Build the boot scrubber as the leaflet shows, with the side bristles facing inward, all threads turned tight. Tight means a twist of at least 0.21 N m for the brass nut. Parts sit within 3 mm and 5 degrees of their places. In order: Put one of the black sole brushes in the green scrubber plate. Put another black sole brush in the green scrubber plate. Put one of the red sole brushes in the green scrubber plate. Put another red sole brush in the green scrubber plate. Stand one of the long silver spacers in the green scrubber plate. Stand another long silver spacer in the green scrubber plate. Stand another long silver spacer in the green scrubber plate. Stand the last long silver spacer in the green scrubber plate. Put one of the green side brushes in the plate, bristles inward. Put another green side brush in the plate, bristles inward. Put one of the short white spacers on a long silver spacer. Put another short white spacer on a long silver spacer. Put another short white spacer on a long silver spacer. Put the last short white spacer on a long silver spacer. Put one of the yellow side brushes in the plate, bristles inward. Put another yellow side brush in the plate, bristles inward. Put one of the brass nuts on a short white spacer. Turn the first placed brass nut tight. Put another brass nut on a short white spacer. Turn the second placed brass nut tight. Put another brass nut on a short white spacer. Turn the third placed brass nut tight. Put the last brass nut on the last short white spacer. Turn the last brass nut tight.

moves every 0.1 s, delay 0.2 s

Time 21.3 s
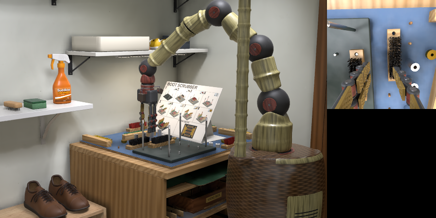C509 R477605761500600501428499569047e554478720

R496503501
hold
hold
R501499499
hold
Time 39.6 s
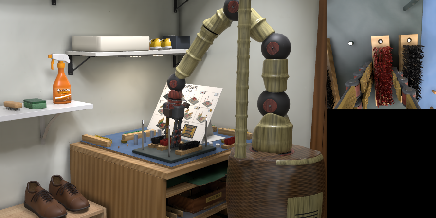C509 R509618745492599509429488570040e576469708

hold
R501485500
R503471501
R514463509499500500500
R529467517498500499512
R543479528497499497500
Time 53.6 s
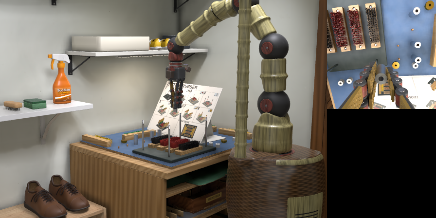C509 R517577777500600500434500575020e587463713

hold
hold
hold
hold
R506502500
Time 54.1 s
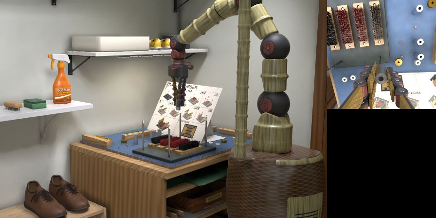C509 R518576777500600500434500575020e588462712

R509507501501500499500
R508510500
R504508500
R502507499500501499500
R502507499
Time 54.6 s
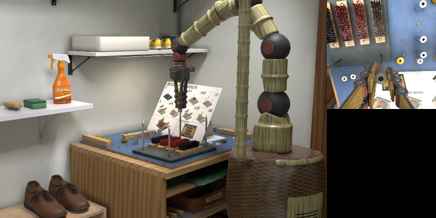C509 R520580777501600501434500575020e588463713

R501508499500500500500
R501507499
R501507499
R501506499
R501504499
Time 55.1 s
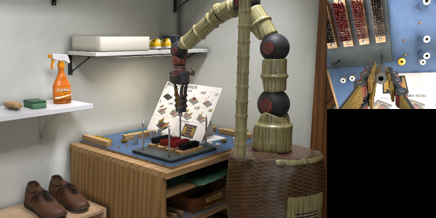C509 R521584777502600501434501575020e586464714

R501500499
hold
hold
R501505499
R501513499
R501522499
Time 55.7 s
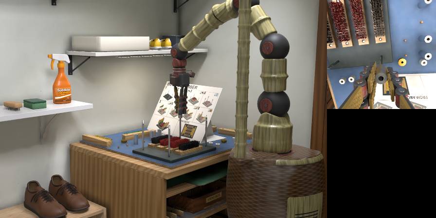C509 R521586777502600501434501575020e586464715

R501527499
R501531498
R501533498
R501532498
R501530498
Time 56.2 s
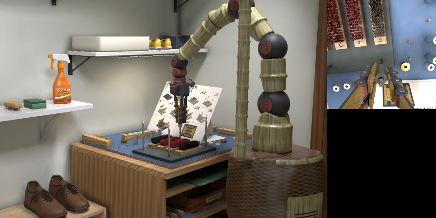C509 R521603778502600501435501576020e580468720

R501526498
R501522498
R501516498
R501510498
R501504498
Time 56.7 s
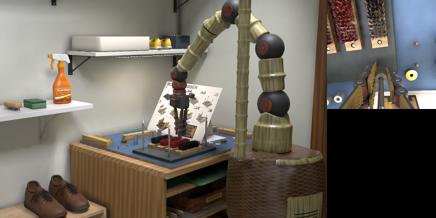C509 R521614778502600501435500576020e575473724

R501501498
hold
hold
R501498500500500500500
hold
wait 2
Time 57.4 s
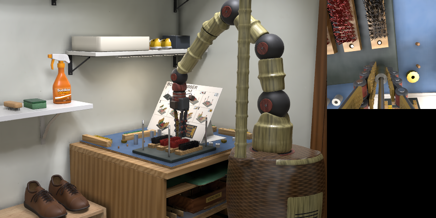C509 R521615778502600501435500576020e575473725

hold
hold
hold
hold
R502498499500500500512
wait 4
R501498500
hold
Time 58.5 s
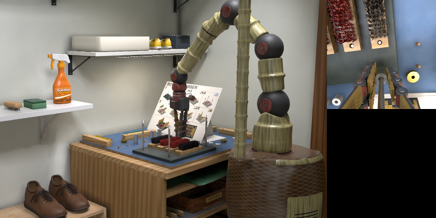C509 R521615778502600501435501576029e575473725

hold
hold
hold
R501487499
R501473498
R500455498500500501500
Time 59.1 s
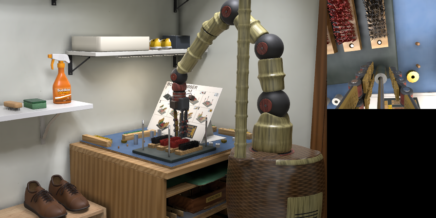C509 R521614778502600501435501576032e575473724

R501444499
R499436502
R494440504499500499508
R476462514
R458490523
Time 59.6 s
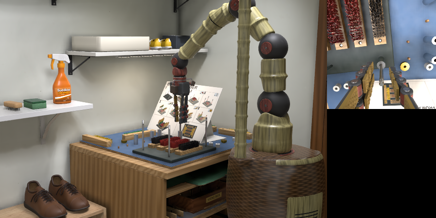C509 R520590778501600501434500576032e585465715

R449517528
R450531526500500501500
R457537522
R463537518501500503500
R471534514
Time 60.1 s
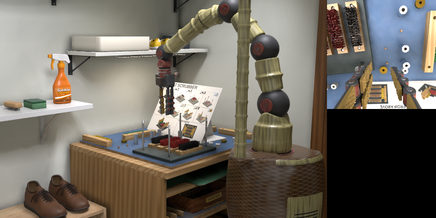C509 R499592789502600500434501575040e567475729

R477530511500500502500
R486524507
R494517503
R499508500
R501501499
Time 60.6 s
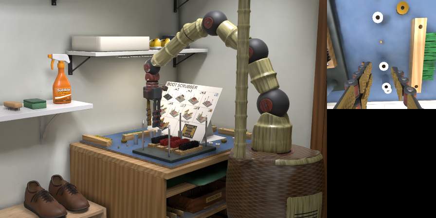C509 R487607796501600500434501575040e556485737

hold
hold
hold
hold
R501506500
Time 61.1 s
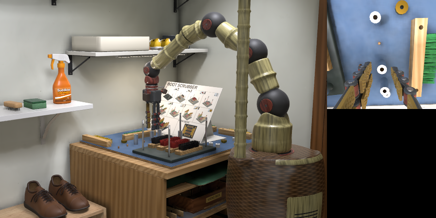C509 R486608795500600500434500575040e556486737

R501514500
R501520500
R501518500
R502512499
R502506499500500501472
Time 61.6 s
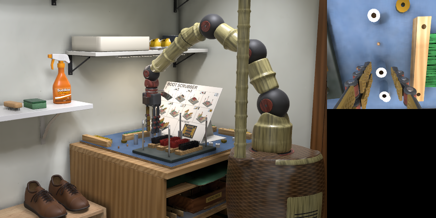C509 R486615796500600500434500575040e554489739

R502502499
R501501499
R501500499
hold
hold
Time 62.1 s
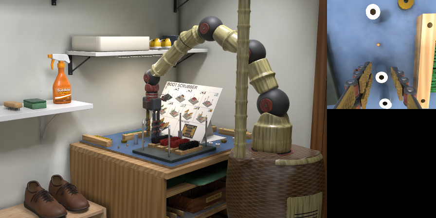C509 R486618796500600500434500575039e553490739

hold
hold
hold
R501498500
hold
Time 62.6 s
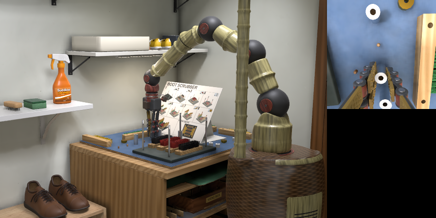C509 R486618796500600500434500575020e554490739

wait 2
R501485499
R500471495
R497459480
R494459462
R491460450501500500500
R490461446
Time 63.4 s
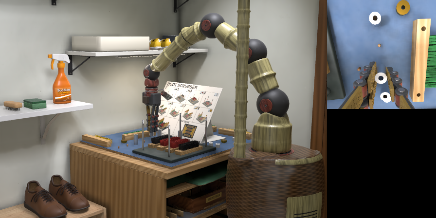C509 R485608791499600500434499575020e557483732

R490463445
R490464445
R490465444
R489464444
R490467445
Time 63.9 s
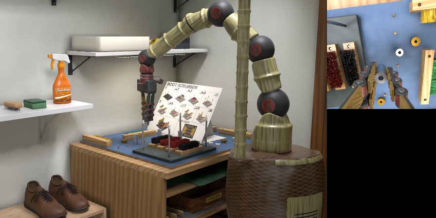C509 R479588761499600502434498575020e563472716

R491471448
R495482453
R497491460
R499497470
R500497480
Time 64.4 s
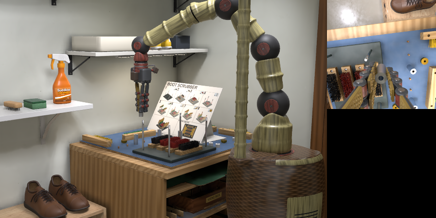C509 R475577738499600501434499575020e568467705

R501498490499500500500
hold
R501498499
hold
hold
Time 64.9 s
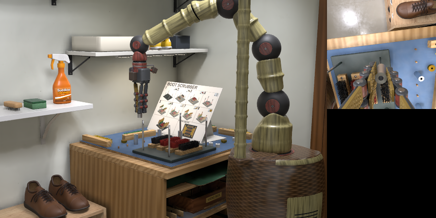C509 R474577731500600500434500575020e568467703

R507500502499500500500
R512503505499500499500
R512505505
R507507502
R502508500
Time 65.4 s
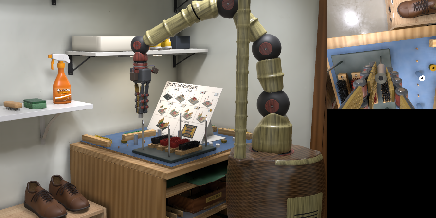C509 R477578732500600499434501575020e569467704

R501508499
R501507499
R502506499
R502506499
R502506500
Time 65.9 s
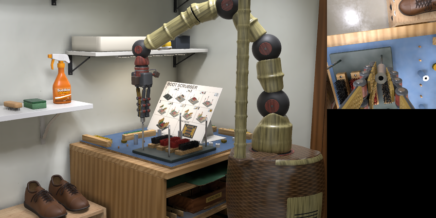C509 R477582733501600499434501575020e567468704

R501504500
hold
hold
hold
R502505499
